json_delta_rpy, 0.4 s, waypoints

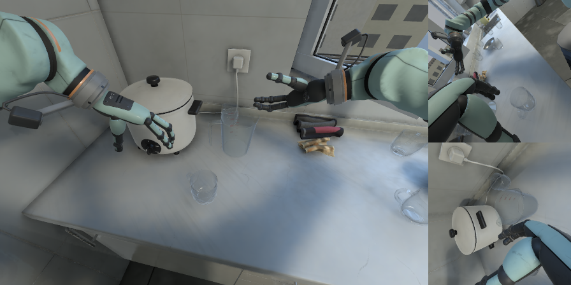R 546 -109 294, 9 99 11, 45 6 -89, 76, tips 12 -5 104, 18 84 105, 3 83 105. L 441 142 228, 1 0 -100, -13 99 0, 81, tips 13 11 103, 18 -89 104, 3 -90 105. Base. Head 0 32. Camera 196 1 474, 72 0 -70, 0 -100 0

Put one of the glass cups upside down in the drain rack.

{"right": {"position": {"x": -1.6, "y": 1.8, "z": 1.4}, "rotation": {"roll": 0.1, "pitch": 0.0, "yaw": 0.0}, "thumb": {"thumb_x": 0.1, "thumb_y": 0.2, "thumb_z": 0.0}, "index": {"index_x": -0.1, "index_y": -0.4, "index_z": -0.3}, "middle": {"middle_x": 0.0, "middle_y": 0.2, "middle_z": 0.0}}, "left": {"position": {"x": 8.6, "y": -75.3, "z": -38.7}, "rotation": {"roll": 0.2, "pitch": -0.2, "yaw": 4.3}, "thumb": {"thumb_x": 0.1, "thumb_y": -0.6, "thumb_z": 0.0}, "index": {"index_x": -0.1, "index_y": 0.0, "index_z": 0.0}, "middle": {"middle_x": 0.1, "middle_y": 0.5, "middle_z": -0.1}}, "base": {"forward": 0.0, "left": -0.1, "turn_left": 0.0}, "head": {"pan": 0.1, "tilt": 0.1}}
